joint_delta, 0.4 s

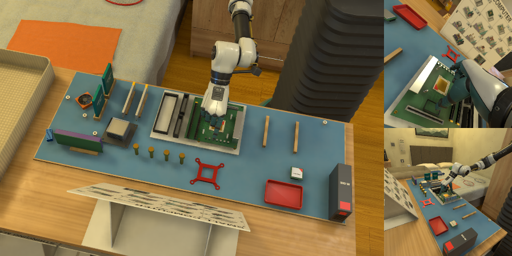R joints -4 49 93 39 -51 16, 435 -511 58, 0 0 -100, 98 -17 0, 71, tips 15 -12 123, 15 105 124, 6 43 79, -10 40 66, -21 39 59. Torso joints 454. Base. Camera 1170 -627 1113, -55 3 -83, -2 100 5

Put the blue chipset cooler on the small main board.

R494536515563503453482t500510501i500483502m501501497r500500500l500500500 B500500500
